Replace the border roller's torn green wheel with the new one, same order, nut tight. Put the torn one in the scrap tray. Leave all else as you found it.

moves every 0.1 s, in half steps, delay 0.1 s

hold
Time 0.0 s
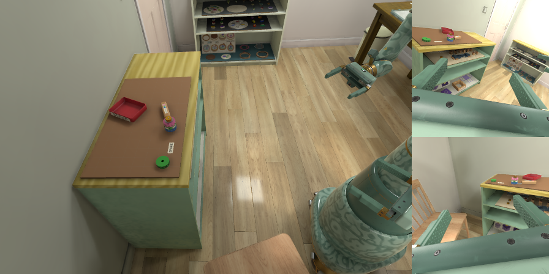C547 R618636435411507454454482587110e697568473 L595631333440508580579492561110e681577288

R500498500 L500498500
hold
Re504502507 Le505506497
hold
Re507506514 Le512512495
Re508508516 Le514514493
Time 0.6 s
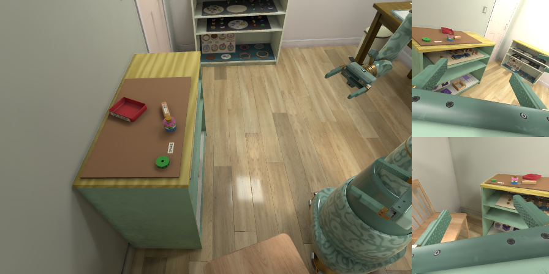C547 R618636435411507454454482587110e697568474 L595631333440508580579492560110e682578288

Re512510519 Le516518494
Re512510519 Le516518492
Re510510519 Le515520491
R500498500e512512519 Le517520490
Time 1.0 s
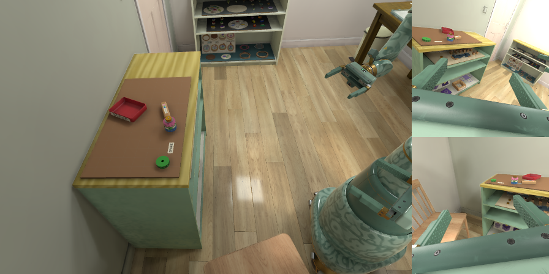C547 R618636435411507454454482587110e700571479 L595631333440508580579492561110e686583286

Re511512521 Le517522490
Re511514521 L500498500e517526490
Re511516521 Le517526488
Re511516521 Le517528488
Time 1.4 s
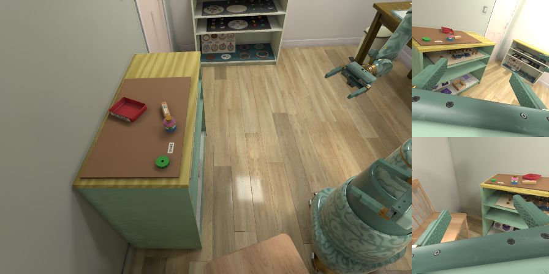C547 R618636435411507454454482587110e702573482 L595631333440508580579492561110e688586284

Re511516523 Le517528488
Re509516521 Le516528487
Re509516521 Le514528487
Re508516518 Le512528486
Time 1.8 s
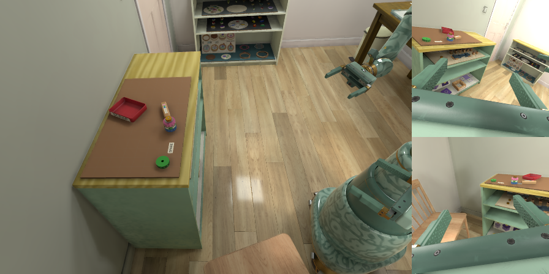C547 R618636435411507454454482587110e704576487 L595631333440508579579492561110e692592282

Re506516518 Le512526486
Re506516518 L502498500e512526486
Re506516518 Le510526486
Re504516517 Le508526485
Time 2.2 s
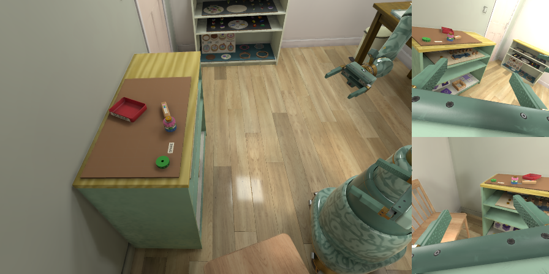C547 R618636435411507454454482587110e706580491 L595631333440508580579492561110e694598279

R498500500e502514517 Le507526487
Re502514515 Le505526489
Re502512515 Le505524487
Re500512516 Le503524486
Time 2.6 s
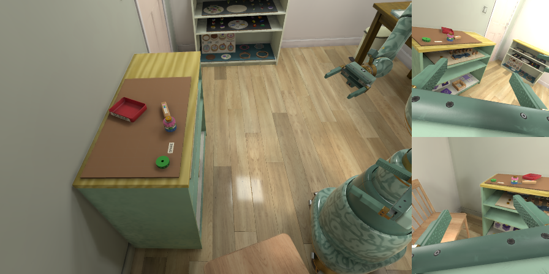C547 R617636435412507454454482587110e706583495 L595631333440508580579492561110e696603276

Re498510516 L500500498e503524486
Re496510516 Le503524488
R500500500e496510516 Le503524488
Re494508515 Le501524488
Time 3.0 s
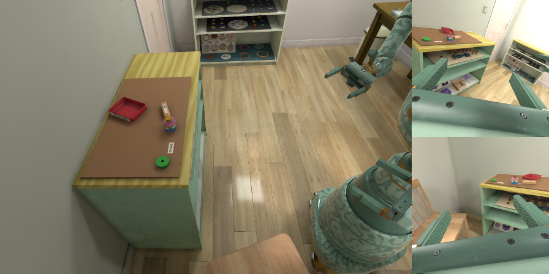C547 R618636435412507454453482587110e706585498 L595631333440508580579493561110e696608272

Re492508515 Le501522488
Re493506511 L500500500e500518492
Re494504509 Le500514494
R500500500e494504507 Le499510496
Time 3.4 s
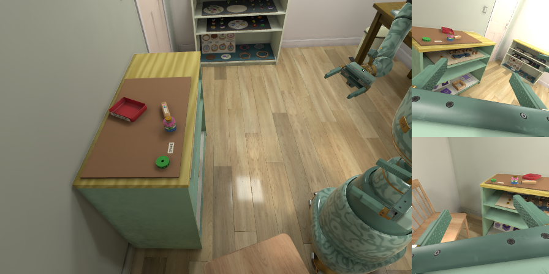C547 R618636435412507454453482587110e704586501 L595631333440508580579493561110e697613270

Re495504505 Le499510496
L500502500
hold
R500500500e498502501 Le500504500
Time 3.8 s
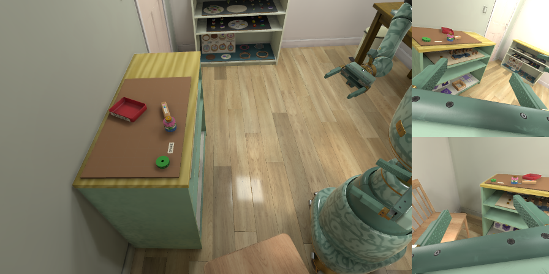C547 R618636435412507454453482587110e703587502 L595631333440508580579493561110e697615269

hold
hold
hold
hold
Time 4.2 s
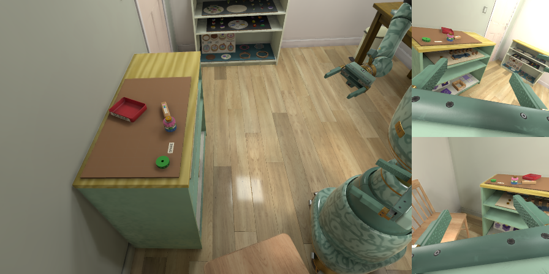C547 R617636435412507454453482587110e703587503 L595631333440508580579493561110e697615269

hold
B502499501
B505497502
B508494504
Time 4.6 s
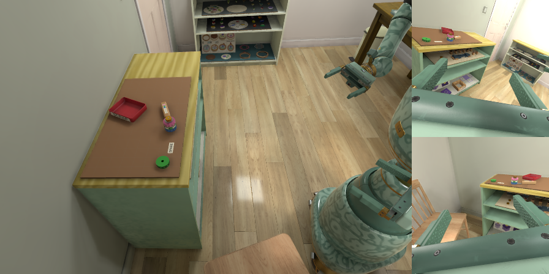C547 R617636435412506454453482587110e703587503 L595631333440507580579493561110e697615269

B511492506
B515490508
B518488509
B521486511
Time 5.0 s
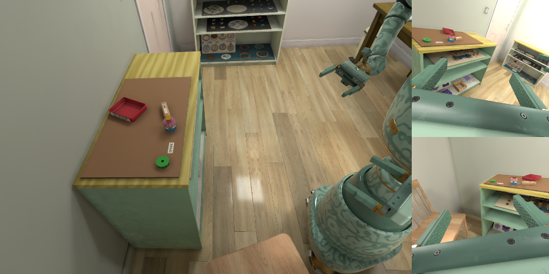C547 R613636438412506452452482586110e697587507 L592631336438507578578493562110e695615273

B524485512
B527483513
B529481514
B532479516
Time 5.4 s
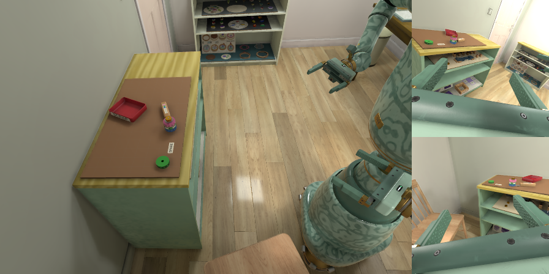C547 R602636444414507449449482584110e684587516 L585631341436507576576493565110e690615283

B534478517
B536477519
B537476519
B539475519
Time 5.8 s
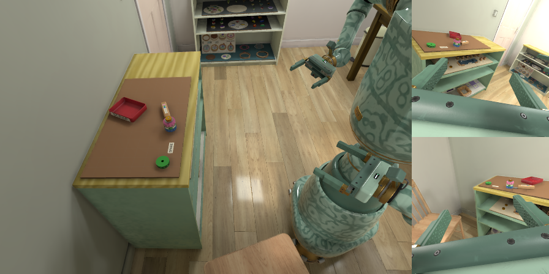C547 R584636454417507444444482581110e659587532 L573631350431508572572493569110e680615299

B541474520
B542473521
B542472522
B543472522
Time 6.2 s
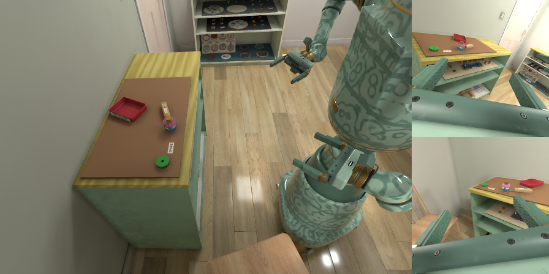C547 R568636462420507440440482578110e642587542 L562631357428508569568493573110e673615311

B543473521
B543473521
B542472521
B542473521
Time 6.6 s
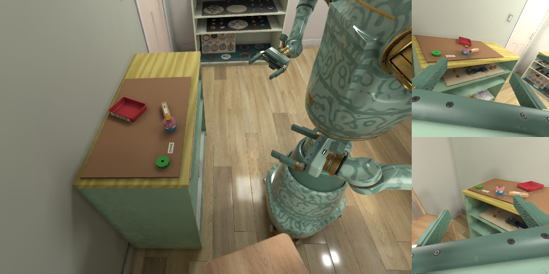C547 R547636470424507435435482574110e615587556 L548631366424507564564493577110e661615326

B541474521
B540474521
B539474520
B537476519
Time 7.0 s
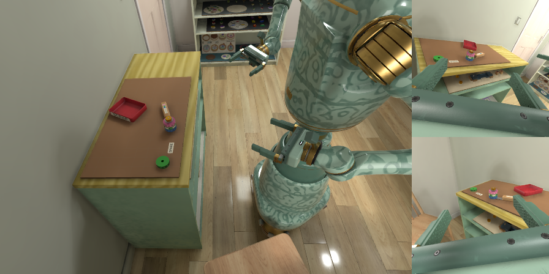C547 R527636477428507431431482570110e589587566 L534631373420507559559493581110e650615340

B536477518
B534478517
B531480515
B528481514
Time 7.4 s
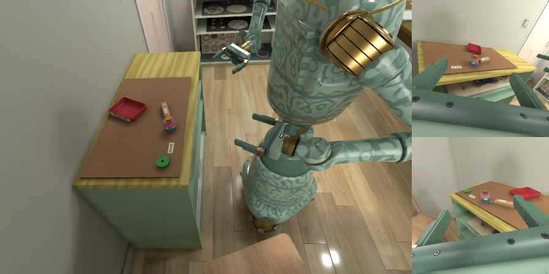C547 R506636483433507426427482565110e561587576 L520631379416508554554493584110e636615355

B526483513
B523485512
B520487510
B517489508
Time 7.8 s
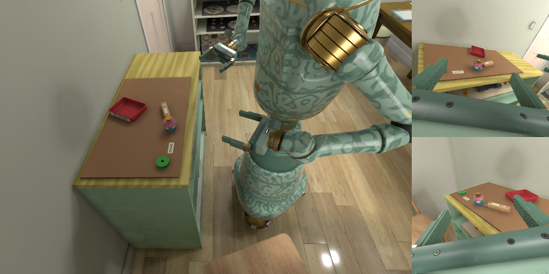C547 R493636486436507424424482563110e546587581 L511631382414508551551493586110e629615362

B514491507
B511493506
B508495504
B504497502
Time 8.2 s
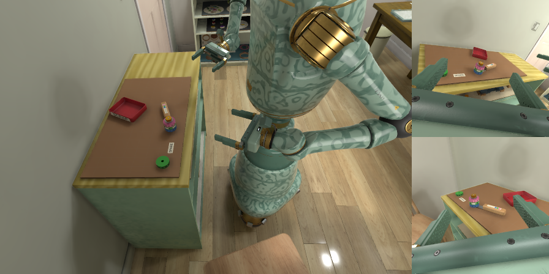C547 R487636487437507423423482561110e539587582 L507631384413508549549493587110e626615365

hold
hold
hold
hold
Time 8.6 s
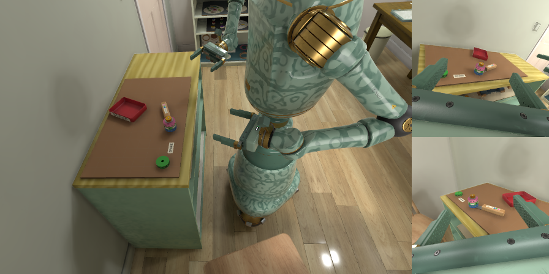C547 R486636487437506422423482561110e538587583 L506631384413507549549493587110e625615366

hold
L498498500
L492496500503498503500
L482492500507496506500e489516503
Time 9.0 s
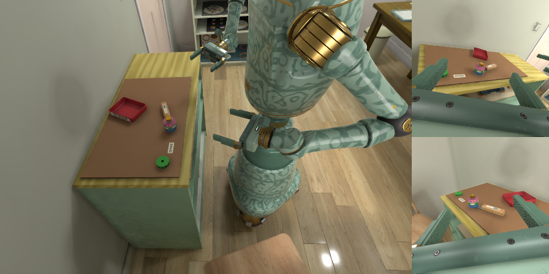C547 R486636487437507423423482561110e538587583 L506631384413507549549493587110e624616366

L471488501512492509500e481522501
L463486501516490510500e473528500
L455484499520488511500e466536504
L444482500524486512500e458542504
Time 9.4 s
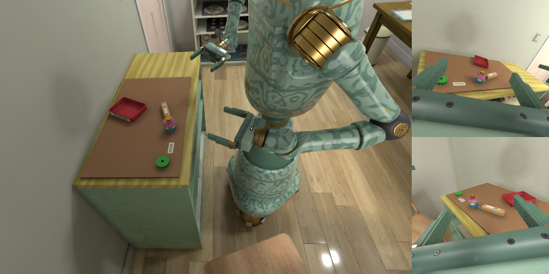C547 R486636487437507423423482561110e538587583 L499628384410497544544487589110e619622366

L435484502526486513500e448546503
L428486507529486509500e437548505
L420490513530486505500e427548504
L414494524531490501500e419548504
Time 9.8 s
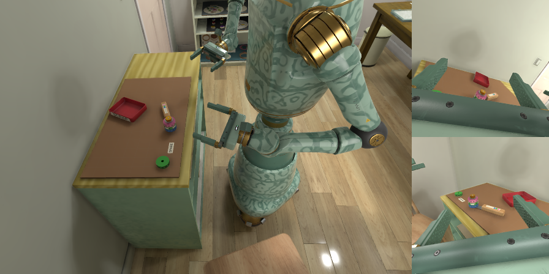C547 R486636487437507423423482561110e538587583 L487625385408483534538475589110e610629367

L406500538532494496500e406546503
L402506556530498489500e398542503
L400512578523506483500
L405516600516514477500
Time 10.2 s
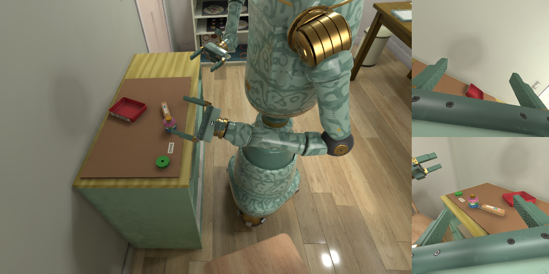C547 R486636487437507423423482561110e538587583 L467625393406478525532454583110e590639368

L412518620509520473500e377514498
L424522640501528469500e372504501
L440526658490538467500e368494500
L462530662479544468500e367480496
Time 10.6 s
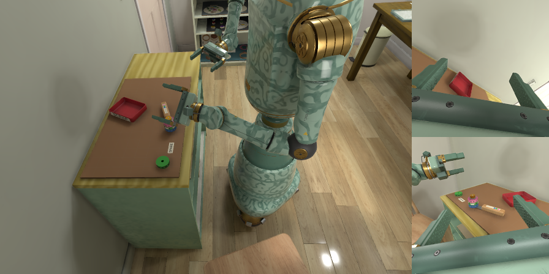C547 R486636487437507423423482561110e538587583 L448629417407493536534442574110e565643369

L484538661468550469500e368466494
L505546646458552471500e372454493
L523554623449554473500e376444494
L534560595444556476500e382434495
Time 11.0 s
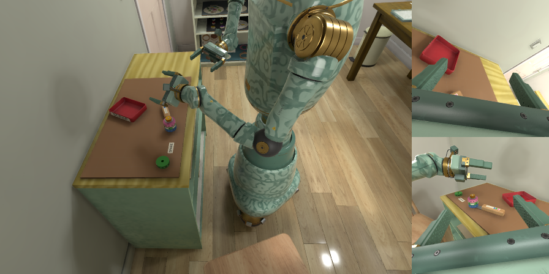C547 R486636487437507423423482561110e538587583 L443637450425522563546449573110e538637369

L540564564439556479500
L541564527436552482500
L536562495434548483500e411414500
L529554468435546486500e421412501
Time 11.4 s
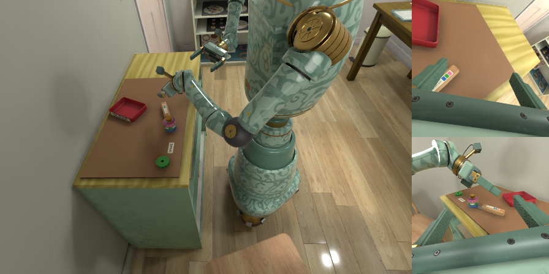C547 R486636487437507423423482561110e538587583 L450650465457560568567471568110e515623369

L518542445439542487500e432410501
L509528430444536486500e444414502
L503516420448530487500e453418505
L497504415451526488500e462422505
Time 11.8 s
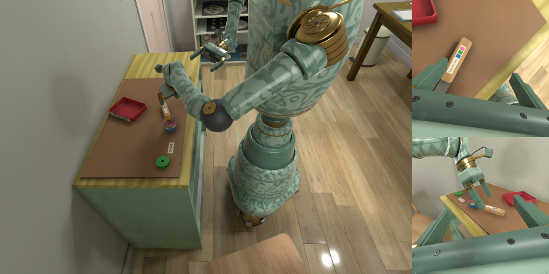C547 R486636487437507423423482561110e538587583 L454659455482588544584491554110e501605369

L492494418457520489500e467428506
L490486423462516488500e476438506
L490482432468514490500e482446506
L492482442475510492500e486452505
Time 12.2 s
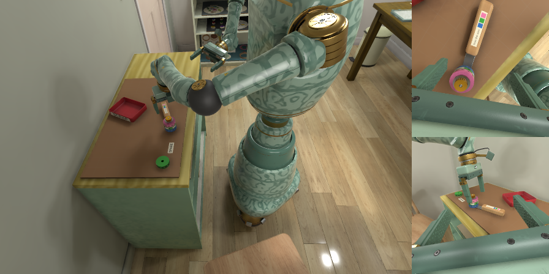C547 R486636487437507423423482561110e538587583 L453659438494599516591499541110e494590370

L495484453481508493500e488462505
L496486468486506497500
L496490483492502498500
L498496491496500499500
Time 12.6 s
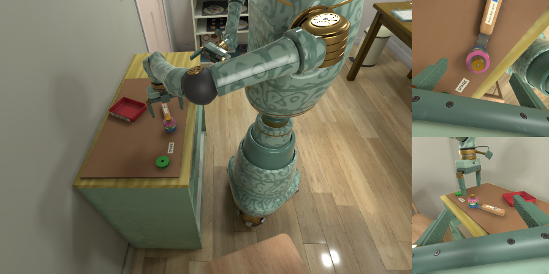C547 R486636487437507423423482561110e538587583 L451655428499600502594500535110e492582370

hold
L502500500
hold
hold
hold
